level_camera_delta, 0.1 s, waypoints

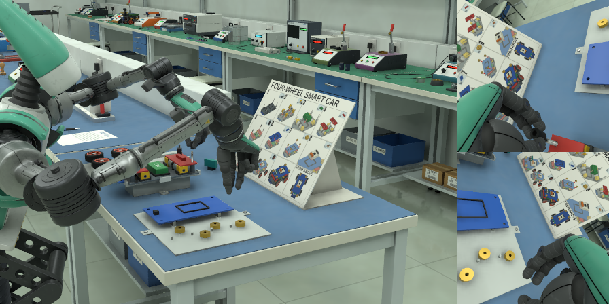R 3 445 1326, 0 100 0, 34 0 94, 19, tips 15 30 124, 24 64 125, 7 64 125, -10 40 66, -21 40 59. L -104 451 1721, 0 100 0, -94 0 34, 4, tips 15 -37 124, 24 -57 126, 6 -55 125, -10 -43 56, -22 -42 51. Base. Camera 583, 0 27 96, 100 1 0

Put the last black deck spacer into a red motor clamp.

R470520550500476500536t500480500i500520500m500520500r500500499l500500500 L498504502494500498496t501487495i498509497m500506497r500500500l500500500 B500500500
